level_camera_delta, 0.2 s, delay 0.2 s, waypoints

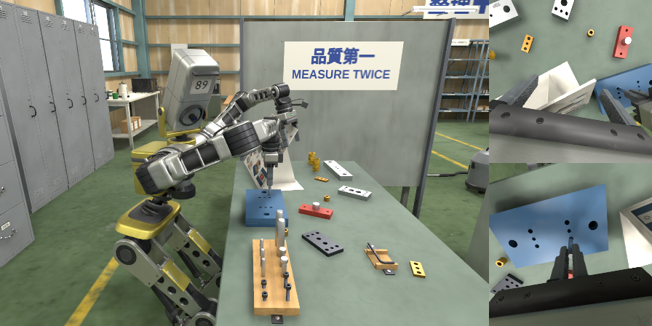R 94 412 1080, 1 100 0, 1 0 100, 8. L 197 300 1255, 25 95 -16, -51 -1 -86, 110. Base. Camera 509, 0 30 95, 100 0 0

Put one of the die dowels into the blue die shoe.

R500506500502500500492 L500500500 B499500500
